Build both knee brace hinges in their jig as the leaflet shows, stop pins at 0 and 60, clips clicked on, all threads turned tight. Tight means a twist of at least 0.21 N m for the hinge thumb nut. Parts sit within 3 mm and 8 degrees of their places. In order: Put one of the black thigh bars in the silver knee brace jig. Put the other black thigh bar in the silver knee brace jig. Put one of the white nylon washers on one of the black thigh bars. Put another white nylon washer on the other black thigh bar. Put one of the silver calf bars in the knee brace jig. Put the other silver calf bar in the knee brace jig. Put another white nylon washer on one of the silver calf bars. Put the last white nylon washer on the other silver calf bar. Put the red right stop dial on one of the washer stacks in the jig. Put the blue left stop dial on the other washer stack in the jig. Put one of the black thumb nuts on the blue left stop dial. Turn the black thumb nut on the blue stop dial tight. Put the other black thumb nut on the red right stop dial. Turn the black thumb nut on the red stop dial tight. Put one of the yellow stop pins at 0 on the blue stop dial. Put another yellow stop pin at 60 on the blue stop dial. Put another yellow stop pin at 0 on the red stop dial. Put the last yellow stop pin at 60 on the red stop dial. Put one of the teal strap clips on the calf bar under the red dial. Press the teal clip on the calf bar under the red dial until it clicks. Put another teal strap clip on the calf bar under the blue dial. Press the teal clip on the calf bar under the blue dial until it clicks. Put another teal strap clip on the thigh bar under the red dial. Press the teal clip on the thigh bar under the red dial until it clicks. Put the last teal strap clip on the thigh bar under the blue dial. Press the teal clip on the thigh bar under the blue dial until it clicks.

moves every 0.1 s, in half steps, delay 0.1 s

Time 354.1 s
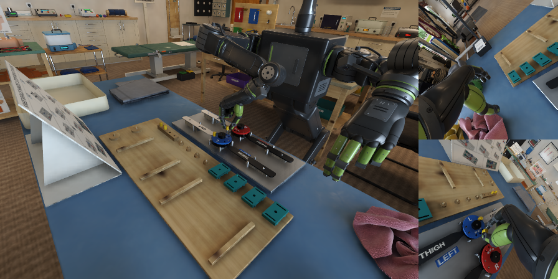C533 R518589410495600502404495529000t515535624i516557626m507545563r490543556l478541551e500527460 L569565331501600500575499566071t515496625i524411625m506410626r490460566l479461560e657539364

R499504504499500504500
R500506504
R500506504499500502500
R500506504
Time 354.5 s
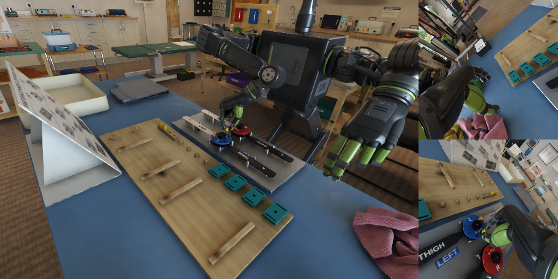C533 R518591410493600501405493529000t515535624i516557626m507545563r490543556l478541551e500528460 L569565331501600500575499566071t515496625i524411625m506410626r490460566l479461560e657539364

R500506504497500501500
R501504503
R499502502500500500500
hold
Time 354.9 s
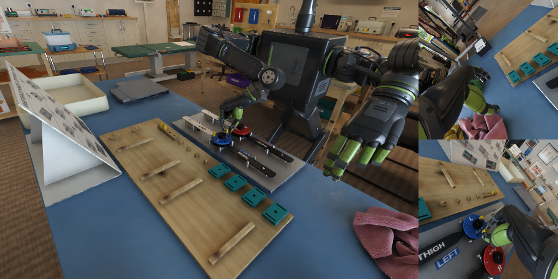C533 R518592410493600501405493529000t515535624i516557626m507545563r490543556l478541551e500528460 L569565331501600500575499566071t515496625i524411625m506410626r490460566l479461560e657539364

hold
hold
R501502503
R501506503e501516496
R499508502499500502500e499524497
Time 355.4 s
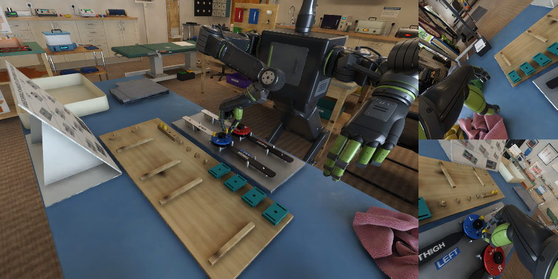C533 R518593410493600501405493529000t515535624i516557626m507545563r490543556l478541551e500530459 L569565331501600500575499566071t515496625i524411625m506410626r490460566l479461560e657539364

R499508504e499524497
R499508504e498518499
R499510504
R499506502
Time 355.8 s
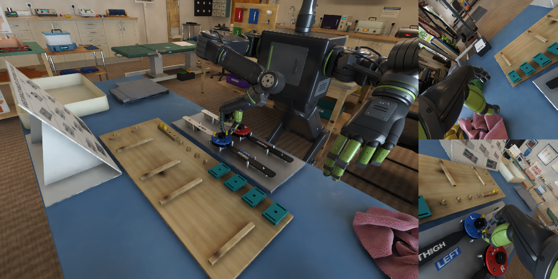C533 R518595410492600501405492529000t515535624i516557626m507545563r490543556l478541551e500533460 L569565331501600500575499566071t515496625i524411625m506410626r490460566l479461560e657539364

R501498503
hold
hold
hold
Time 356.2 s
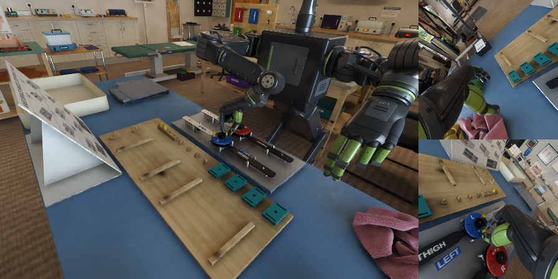C533 R518595410492600501405492529000t515536624i516557626m507545563r490543556l478541551e500533459 L569565331501600500575499566071t515496625i524411625m506410626r490460566l479461560e657539364

hold
hold
Rt502509497i502490496
R499498502t501503499i501497499
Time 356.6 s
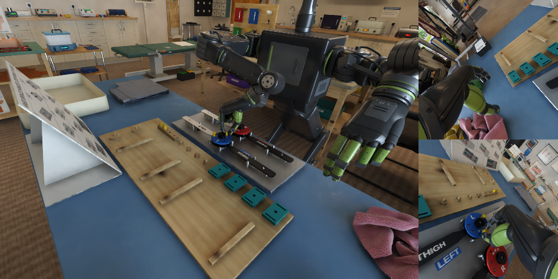C533 R518595410492600501405492529000t515535624i516557626m507545563r490543556l478541551e500533459 L569565331501600500575499566071t515496625i524411625m506410626r490460566l479461560e657539364

Rt500499500i500501500
Rt500497500i499503500
Rt500496500i499504500
hold
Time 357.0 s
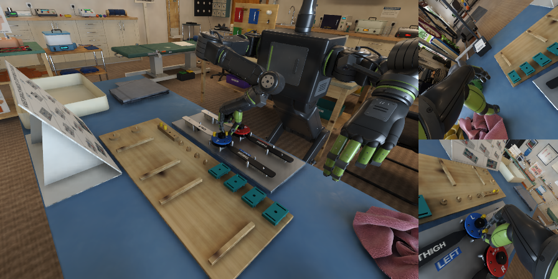C533 R518595410492600501405492529004t515533624i516560626m507545563r490543556l478541551e500533459 L569565331501600500575499566071t515496625i524411625m506410626r490460566l479461560e657539364

Rt500497500
hold
Rt500500501i500501500m500499505r500498504l500500503
Rm500499504r500499503l500499503
Rt500501500m499499508r500498506l501498506
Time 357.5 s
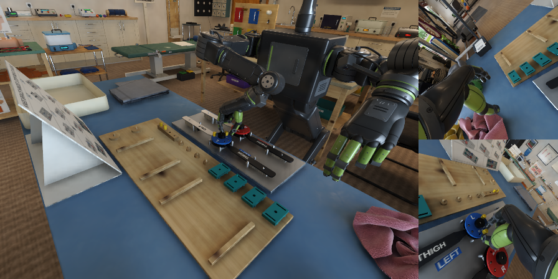C533 R518595410492600501405492529008t515530625i515563626m507544565r490542558l478541553e500533459 L569565331501600500575499566071t515496625i524411625m506410626r490460566l479461560e657539364

Rl500499503
Rr500500504l500500503
R499496504t500497500i499503500m500500502r500500502l500500502
R499484504m500500502r500500502
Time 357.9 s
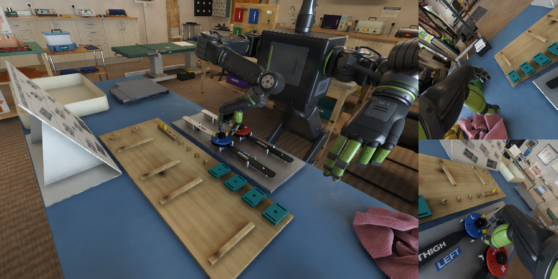C533 R518595410492600501405492529007t515531624i515563626m506543571r490541563l478540557e500533460 L569565331501600500575499566071t515496625i524411625m506410626r490460566l479461560e657539364

R496470505500498500500t500497500i500502500m500500502r500500502
R470472510501484498500m500501502r500500502l501500501e480464524
R439482517501470498500i500501500r500499501e461442549
R413490523501464498500r500499501e453432568
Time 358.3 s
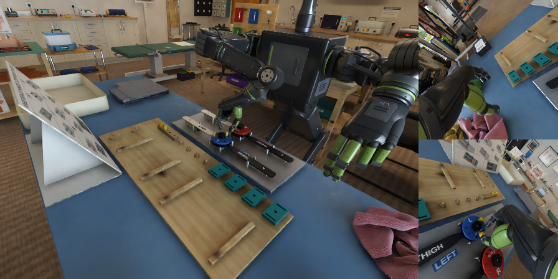C533 R513591411493600500403493521011t515528624i515566626m506543574r490541565l479540559e495525465 L569565331501600500575499566071t515496625i524411625m506410626r490460566l479461560e657539364

R400492529501464498500l500499501e448448581
R396496529501464498500
R394498528500464500500
R394498528500464500500e446510601
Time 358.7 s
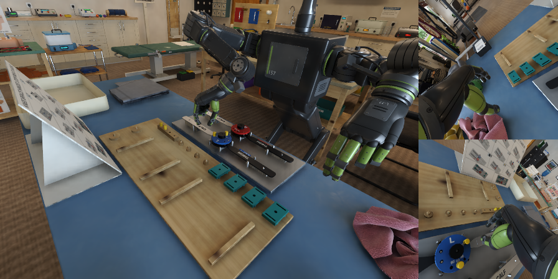C533 R492590417494600499400494494012t515528624i515567626m506544574r490540566l479539560e483518485 L569565331501600500575499566071t515496625i524411625m506410626r490460566l479461560e657539364

R396498529501462498500e455514601
R398500528501462498500
R403504526500464500500
R425510520500464500500
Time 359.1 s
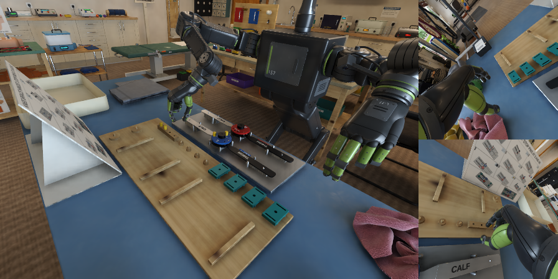C533 R470590423496600499406495466012t515528624i515567626m506544574r490540566l479539560e476521505 L569565331501600500575499566071t515496625i524411625m506410626r490460566l479461560e657539364

R449518514500466500500
R473518509500478500500
R491514505
R501506503
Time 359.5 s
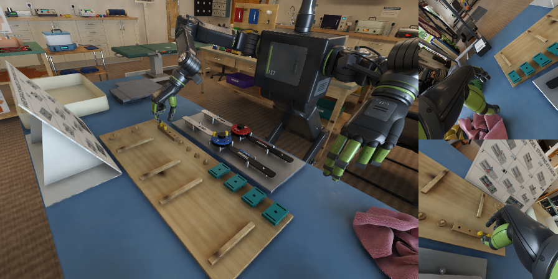C533 R460594425496600498415496448012t515528624i515567626m506544574r490540566l479539560e474524512 L569565331501600500575499566071t515496625i524411625m506410626r490460566l479461560e658539364

hold
R501500503
hold
hold
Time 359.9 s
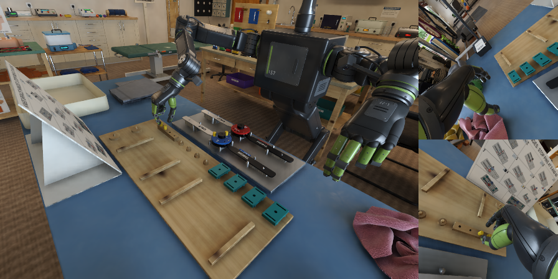C533 R460595425496600498415496448012t515528624i515567626m506544574r490540566l479539560e474524512 L569565331501600500575499566071t515496625i524411625m506410626r490460566l479461560e658539364

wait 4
R501506503498500499500
R502514501
R501518503
R501516503
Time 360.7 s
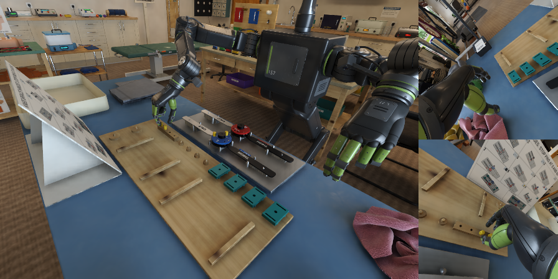C533 R461597425497600498415496448012t515528624i515567626m506544574r490540566l479539560e474526512 L569565331501600500575499566071t515496625i524411625m506410626r490460566l479461560e658539364

R499514502
R499510502
hold
hold
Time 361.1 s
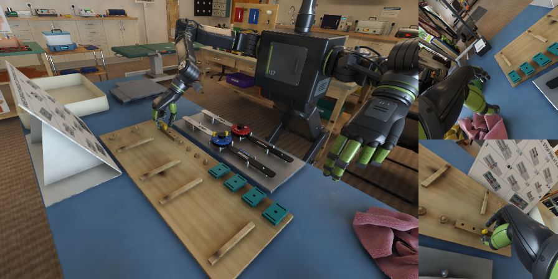C533 R461600425497600498415496448012t515528624i515567626m506544574r490540566l479539560e474527511 L569565331501600500575499566071t515496625i524411625m506410626r490460566l479461560e658539364

R501498503t500505500i500493500
hold
Rt500505500i501493499
Rt500504500i501493499
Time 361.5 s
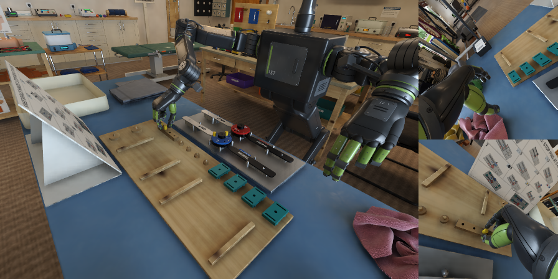C533 R461600425496600498415496448004t515533624i516560626m506544574r490540566l479539560e474527511 L569565331501600500575499566071t515496625i524411625m506410626r490460566l479461560e658539364

Rt500504500i501494500
Rt501500500i500499500
Rt501505498i501496498m500500499r500500499l500500499
Rt501510497i501491496m500500497r500500497l501500497
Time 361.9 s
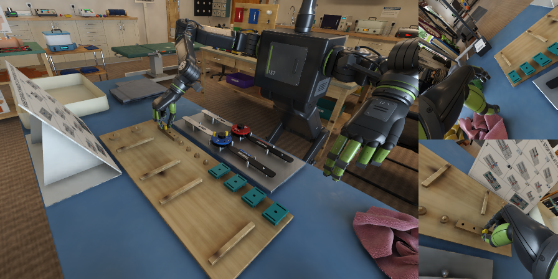C533 R461600425496600498415496448002t515533624i516557626m506544574r490540566l479539560e474527511 L569565331501600500575499566071t515496625i524411625m506410626r490460566l479461560e658539364

Rt501513496i502489496
Ri502489496m500500497r500500497l501501497
Rt501512496i502488496m500500497r500500497l501500497
Rm500500497r500500497l500500498
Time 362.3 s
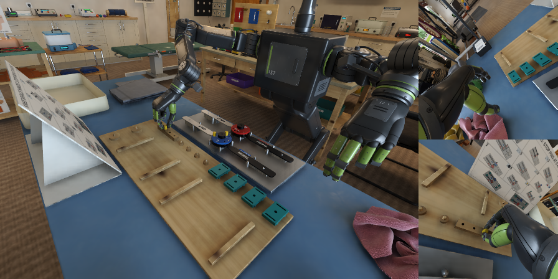C533 R461600425496600498415496448000t515535624i516557625m506544570r490540562l479539556e474527511 L569565331501600500575499566071t515496625i524411625m506410626r490460566l479461560e658539364

Rm500500497r500500497l500500498
R499496502
R499488502m500500497r500501497l500501498
R501476503
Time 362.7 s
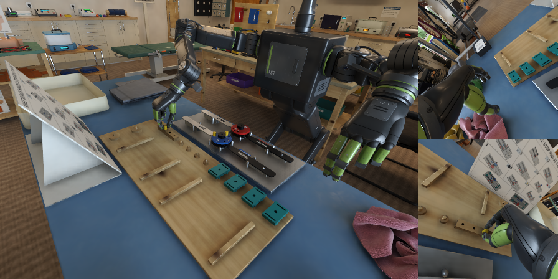C533 R461599425496600498415496448000t515535624i516557625m506544567r490540559l479540553e474527512 L569565331501600500575499566071t515496625i524411625m506410626r490460566l479461560e658539364

R507460503
R518448503m500500497r499501499l500501499
R547446506
R577456507e509468488
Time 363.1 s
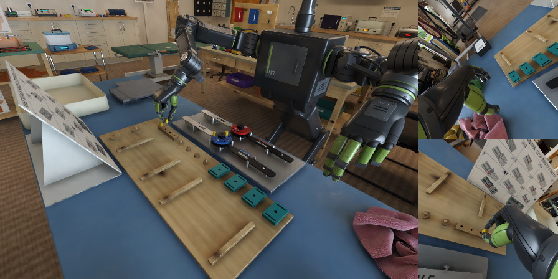C533 R466590425496600497415495448000t515535624i516557625m507545564r490541557l478541552e475522513 L569565331501600500575499566071t515496625i524411625m506410626r490460566l479461560e658539364

R596472508m500501499r500501499l500501499e511468478
R600486508
R602494509
R603498507
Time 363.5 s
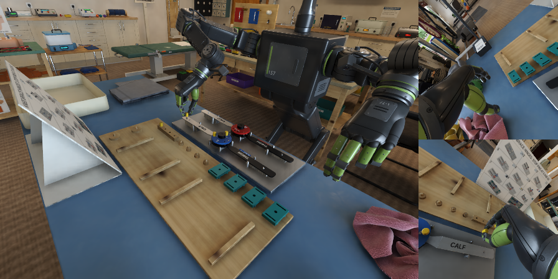C533 R487586426496600497415495448001t515535624i516557625m507545563r490542556l478542551e477517507 L569565331501600500575499566071t515496625i524411625m506410626r490460566l479461560e657539364

R603500507
R602500509
R602500509
R602500509
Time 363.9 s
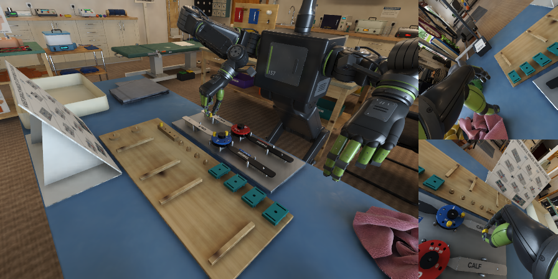C533 R509586427496600497415495448001t515535624i516557625m507545563r490542556l478542551e481515493 L569565331501600500575499566071t515496625i524411625m506410626r490460566l479461560e657539364

R600500508500500500500
R592500507
R571506507
R547512506
